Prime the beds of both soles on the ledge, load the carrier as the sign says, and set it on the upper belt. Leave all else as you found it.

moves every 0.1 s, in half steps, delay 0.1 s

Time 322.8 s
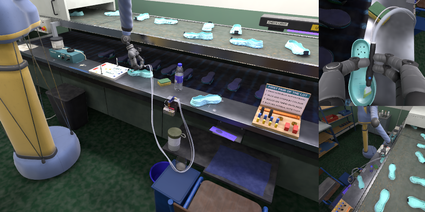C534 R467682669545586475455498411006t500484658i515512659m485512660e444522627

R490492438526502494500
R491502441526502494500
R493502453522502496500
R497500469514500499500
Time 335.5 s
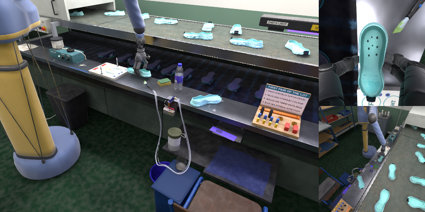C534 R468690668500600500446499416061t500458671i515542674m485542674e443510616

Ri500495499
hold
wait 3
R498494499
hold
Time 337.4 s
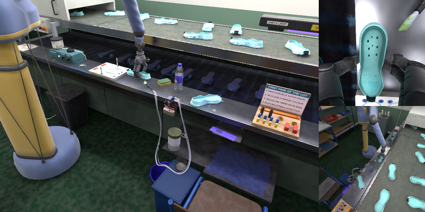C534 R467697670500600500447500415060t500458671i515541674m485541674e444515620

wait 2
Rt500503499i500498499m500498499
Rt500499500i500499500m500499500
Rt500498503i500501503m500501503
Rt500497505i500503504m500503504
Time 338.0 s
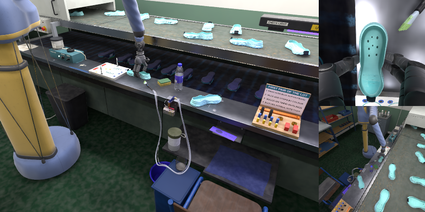C534 R467697670500600500447500415061t500458671i515542674m485541674e444515620

Rt500496505i500504503m500504503
Rt500494503i500506502m500505502
Rt500494501m500505501
Ri500504500
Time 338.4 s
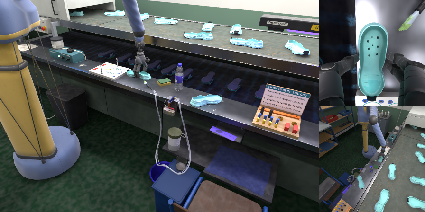C534 R467697670500600500447500415072t500452677i515547678m485547678e444515620

Rm500503500
hold
R498492499t500499500i500501500
R498484499
R499472497
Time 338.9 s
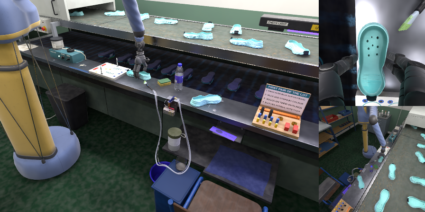C534 R467697670500600500447500415078t500449677i515550678m485550678e444515620

R497464496
R496466498
R497476501
R498486499
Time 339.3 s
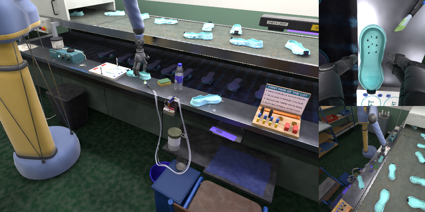C534 R467691670500600500447500415079t500449677i515550678m485550678e443510617

hold
hold
hold
R499490493500502500500t500508494i500492493m500492493
R504486484500504500500t500512487i500488487m500488487
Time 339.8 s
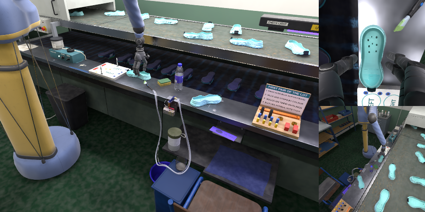C534 R467690670500600500447500415079t500449677i515550678m485550678e443509617

R514488462500512500500t500512485i500487483m500487483
R523492440500520500500t500512488i500489489m500488489
R533492418502526501500i500489494m500489494
R541490404502532501500i500496498m500497498
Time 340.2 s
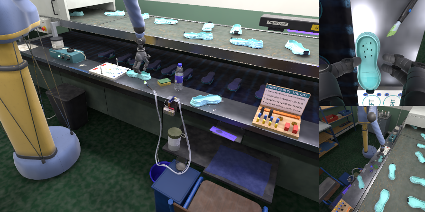C534 R470688662500600500440500420048t500463661i515534662m485534662e443506614

R543490396500534500500t500502499i500495499m500496499
R543490396500534500500t500503500
R537492406500532500500t500494504i500498500m500498500e498494487
R534492416500528500500t500501499i500496499m500496499e499504486
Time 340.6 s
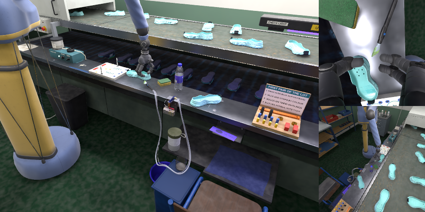C534 R479687642500600500423500436036t500469658i515527660m485528660e442500611

R526496435500522500500t500502499i500499500m500499500e499508493
R519500449500516500500t500506497i500499500m500499500e502512505
R511506472500510500500t500503500i500501501m500501501
R502510488
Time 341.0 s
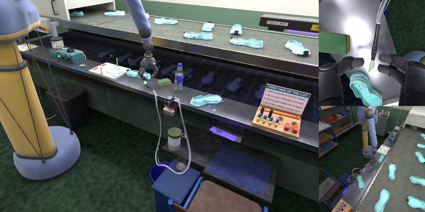C534 R485686627500600501413500451033t500470658i515525659m485526659e442499608

R496508498
R498500499499500497500
hold
hold
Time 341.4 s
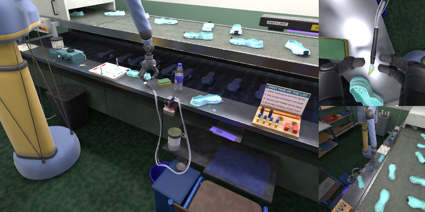C534 R485688626500600500412500452032t500472659i515526660m485527660e442500609

hold
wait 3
R497498501
hold
hold
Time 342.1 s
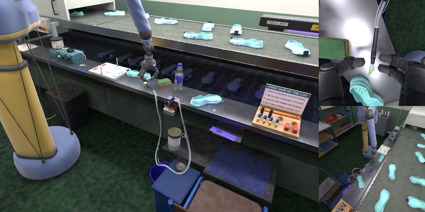C534 R485689626500600500412500452032t500472659i515526660m485527660e442500609

hold
R502496488502502496500
R506496472504504493500
R509498457506504489500
R511506451507506488500
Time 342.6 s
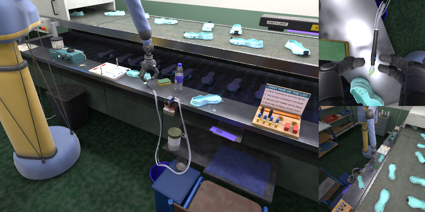C534 R486688623503600501411503454032t500472659i515526660m485527660e442499608

R507526465506504489500
R502546483
R499554497
R498550499
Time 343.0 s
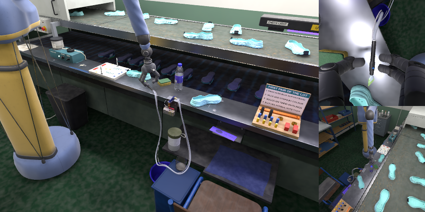C534 R488694617509599505411510456032t500472659i515526660m485527660e442503610

R497534501
R496518498
R496506498
R498500499i500501500
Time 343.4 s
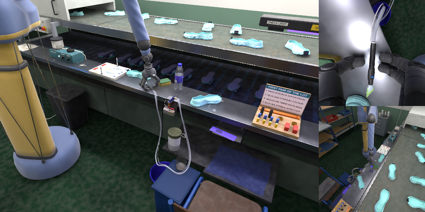C534 R488703616509599504411510456032t500472659i515526660m485526660e443511614

hold
hold
Rt500505500i500496501m500495501
hold
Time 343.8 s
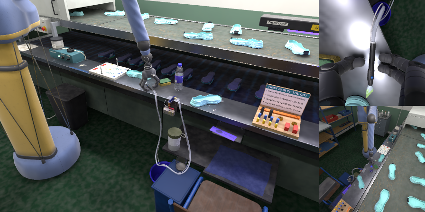C534 R488703616509600504411510456032t500472659i515526659m485526660e443512614

Rt500505500i500496501
R498498499t500503500i500495500m500495500
Rt500503500i500495500m500495500
Rt500503500i500495500m500495500
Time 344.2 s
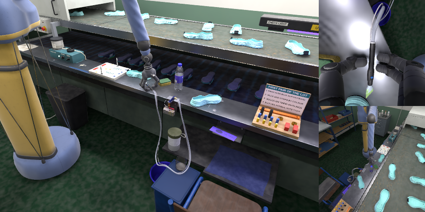C534 R488703616509599504411510456020t500478659i515520660m485520660e443512614

Rt500504499i500496500m500495500
Ri500496500m500495500
Rt500504500i500496500m500495500
Rt500499500i500496500m500501500
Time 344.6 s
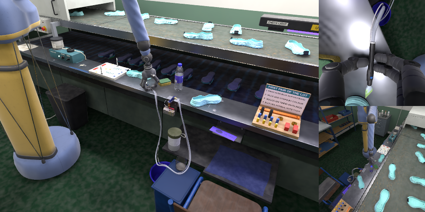C534 R488703616509599504411510456011t500481658i515515660m485514660e443512614

Rt500500499i500501500m500499500
Rt500507496i500496497m500494497
R498498499t500515492i500490494m500488494
R498500499t500519489i500485492m500485491
